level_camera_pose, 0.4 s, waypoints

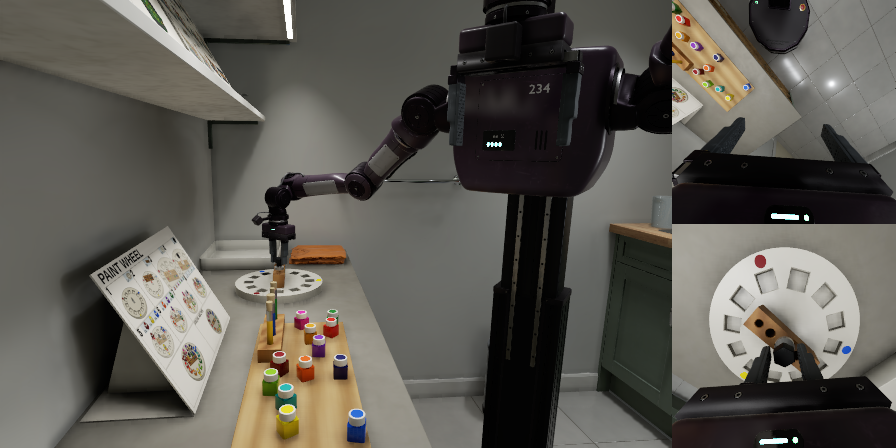R -187 369 1331, 0 100 -1, -81 0 59, 37. L 199 -16 493, 0 100 0, 78 0 -63, 110. Base. Camera 470, 0 18 98, 100 -1 0
R453592583500600499419500559037 L550496373500600500578500437110 B500500500

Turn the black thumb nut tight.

R453592583500600500409500542037
